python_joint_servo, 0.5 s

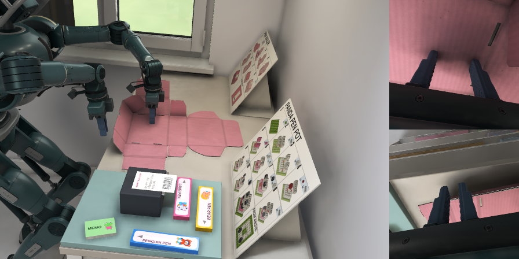R joints 128 46 -125 130 -80 68 -105, 358 -173 860, 12 1 -99, 0 100 1, 15. L joints 94 17 -102 80 -85 80 -118, 508 53 795, 2 1 -100, 0 100 1, 50. Torso joints 257. Base. Camera 586 -1276 1534, 6 86 -51, 100 -3 8
right.servo_j([2.233, 0.804, -2.183, 2.272, -1.399, 1.181, -1.825])
right.gripper.move(0.015)
left.servo_j([1.646, 0.300, -1.783, 1.402, -1.485, 1.403, -2.052])
left.gripper.move(0.050)
torso.move(0.257)
base.move(0.000, 0.000, 0.000)

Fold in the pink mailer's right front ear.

right.servo_j([2.034, 0.818, -2.145, 2.224, -1.827, 1.134, -1.699])
right.gripper.move(0.000)
left.servo_j([1.623, 0.283, -1.806, 1.383, -1.499, 1.398, -2.053])
left.gripper.move(0.051)
torso.move(0.255)
